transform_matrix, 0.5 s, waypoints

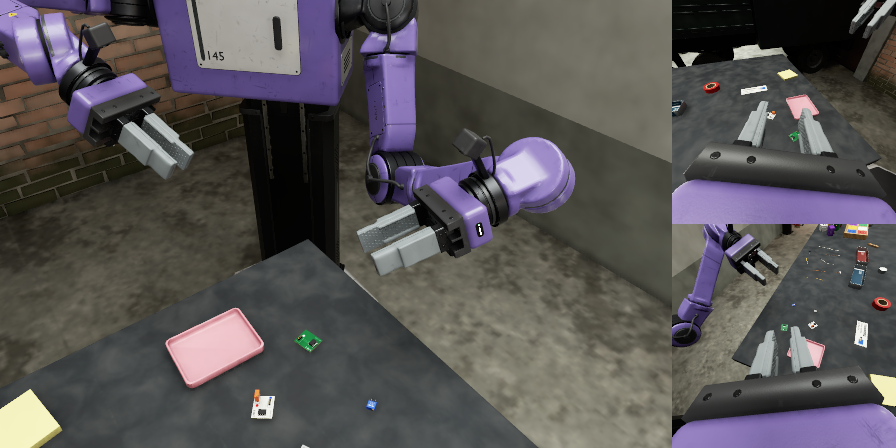R 508 38 236, 28 82 -50, 96 -25 14, 21. L 551 298 173, 49 -83 -27, -87 -45 -19, 44. Camera 1002 345 577, -76 -16 -63, -20 98 -1
right matrix: 0.013 0.959 0.282 0.508 0.519 -0.247 0.818 0.038 0.855 0.135 -0.501 0.236; gripper: 0.021
left matrix: -0.037 -0.871 0.490 0.551 -0.331 -0.452 -0.828 0.298 0.943 -0.193 -0.272 0.173; gripper: 0.044

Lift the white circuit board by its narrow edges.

right matrix: -0.150 0.978 0.145 0.626 0.706 0.003 0.708 0.062 0.692 0.208 -0.691 0.105
left matrix: 0.081 -0.981 0.174 0.673 -0.411 -0.192 -0.891 0.195 0.908 0.001 -0.419 0.048
